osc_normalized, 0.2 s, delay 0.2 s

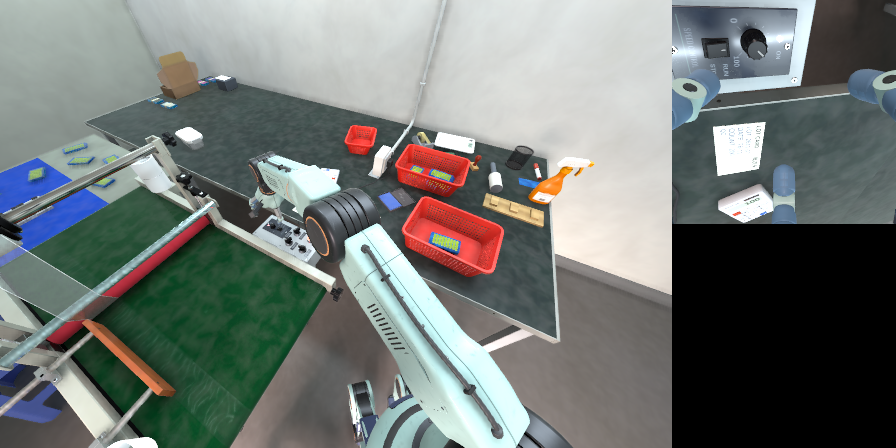R 659 362 124, 30 15 -94, 84 43 34, 92, tips 0 -54 147, 47 27 147, -47 27 146. Base. Head -7 50. Camera 51 200 734, 64 -8 -77, -13 -99 0

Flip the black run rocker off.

[0.009, 0.018, -0.112, 0.000, 0.000, 0.000, -0.30, 0.000, 0.000, 0.000, 0.000, 0.000, 0.000, 0.000, 0.000, 0.000, 0.000, 0.000, 0.000, 0.000, 0.000]
